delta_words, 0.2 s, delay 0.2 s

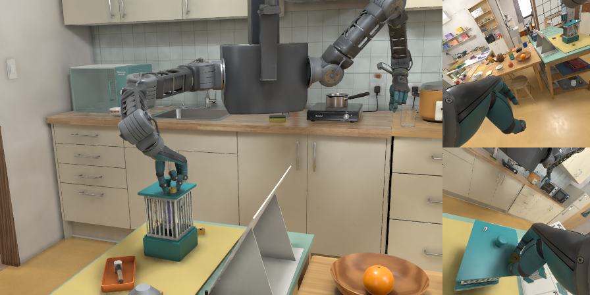R -155 416 1265, 0 100 1, 79 -1 62, 11, tips 15 28 125, 15 66 126, 7 43 73, -10 41 66. L 707 313 1916, -17 98 1, 9 0 100, 23, tips 15 -20 124, 15 -73 125, 7 -43 74, -10 -40 66. Base. Camera 644, -1 23 97, 100 3 0

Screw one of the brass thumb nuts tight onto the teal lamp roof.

R near 1 cw 22 close 11t502520493i503480493m500500497r500500497 L right 0 open 1t500500500i500500499m500500500r499500500
